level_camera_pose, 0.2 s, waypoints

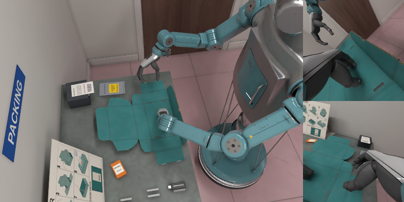R -29 1097 854, 12 87 -49, -99 9 -7, 59, tips 15 10 124, 21 84 125, 4 84 125. L 34 1194 650, -5 100 0, 18 1 -98, 41, tips 14 -19 124, 21 -75 126, 4 -75 125. Base. Camera 1211, -2 84 55, 100 2 0
R493774464512587451401509493059t500500500i500500500m500500500 L509798412495600500518501402041t500500500i500500500m500500500 B500500500

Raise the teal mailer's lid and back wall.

R484777463511584447402517507063t500498500i500502500m500502500 L509800412495600499518500402042t501501500i501499501
